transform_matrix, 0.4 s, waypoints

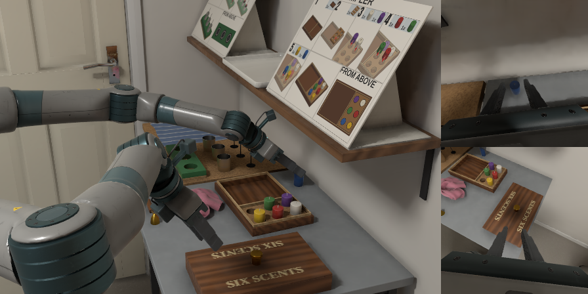R 566 -241 160, 50 18 -85, 34 -94 0, 38. L 966 197 59, 76 4 -65, 6 -100 0, 52. Base. Camera 324 -1124 751, 27 88 -39, 95 -30 -1
right matrix: 0.797 0.341 0.498 0.566 0.288 -0.940 0.183 -0.241 0.531 -0.002 -0.848 0.160; gripper: 0.038
left matrix: 0.646 0.057 0.761 0.966 0.037 -0.998 0.044 0.197 0.762 -0.001 -0.647 0.059; gripper: 0.052
base: 0.000 0.000 0.000

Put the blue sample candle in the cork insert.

right matrix: 0.797 0.341 0.498 0.566 0.288 -0.940 0.183 -0.241 0.531 -0.003 -0.847 0.161
left matrix: 0.643 0.058 0.764 0.974 0.036 -0.998 0.045 0.198 0.765 -0.001 -0.644 0.046
